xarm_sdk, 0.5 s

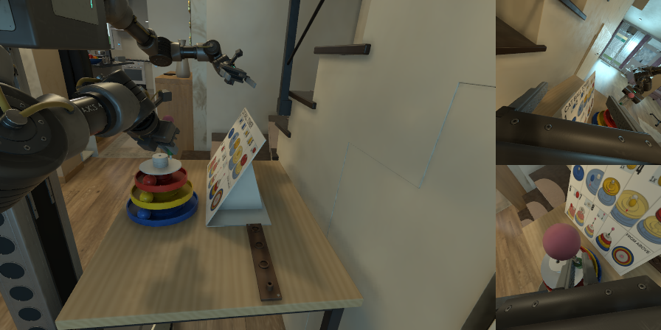R 327 -42 207, 29 65 -70, 91 -41 0, 14. L 554 331 362, 33 -92 -23, -89 -38 24, 110. Camera 439 -721 459, 14 91 -40, 99 -13 6
right.set_servo_cartesian([327.0, -42.5, 207.4, 179.9, -45.2, 65.7])
right.set_gripper_position(110)
left.set_servo_cartesian([553.5, 331.4, 361.6, 133.8, -70.8, -22.5])
left.set_gripper_position(850)

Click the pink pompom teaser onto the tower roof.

right.set_servo_cartesian([293.8, 1.0, 216.6, 180.0, -44.7, 69.6])
right.set_gripper_position(0)
left.set_servo_cartesian([553.5, 331.7, 361.6, 133.8, -70.9, -22.5])
